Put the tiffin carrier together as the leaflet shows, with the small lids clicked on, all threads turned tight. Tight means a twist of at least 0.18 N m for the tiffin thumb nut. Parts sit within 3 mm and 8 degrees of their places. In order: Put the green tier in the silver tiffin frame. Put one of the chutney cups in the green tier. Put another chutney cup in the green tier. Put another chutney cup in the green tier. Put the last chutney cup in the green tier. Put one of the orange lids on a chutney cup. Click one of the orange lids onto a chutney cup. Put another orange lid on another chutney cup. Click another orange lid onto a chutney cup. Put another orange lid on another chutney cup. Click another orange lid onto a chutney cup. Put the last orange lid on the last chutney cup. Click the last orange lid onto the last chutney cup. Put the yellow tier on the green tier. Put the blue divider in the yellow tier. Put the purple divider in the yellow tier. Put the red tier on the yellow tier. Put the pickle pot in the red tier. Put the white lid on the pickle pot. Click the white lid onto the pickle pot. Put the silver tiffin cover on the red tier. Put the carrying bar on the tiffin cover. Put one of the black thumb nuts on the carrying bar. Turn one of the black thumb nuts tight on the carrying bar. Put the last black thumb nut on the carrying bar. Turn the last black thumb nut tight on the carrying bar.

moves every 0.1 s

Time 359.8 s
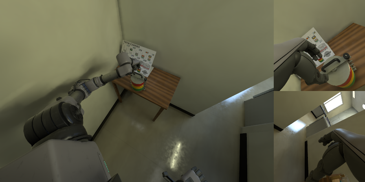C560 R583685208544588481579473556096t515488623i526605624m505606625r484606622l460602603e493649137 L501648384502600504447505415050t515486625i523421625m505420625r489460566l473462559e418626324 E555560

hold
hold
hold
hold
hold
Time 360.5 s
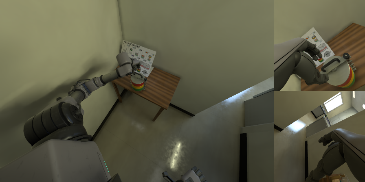C560 R583685208544588481578473556096t515488623i526605624m505606625r484606622l460602603e493649137 L501648384502600504447505415050t515486625i523421625m505420625r489460566l473462559e418627324 E555560

done
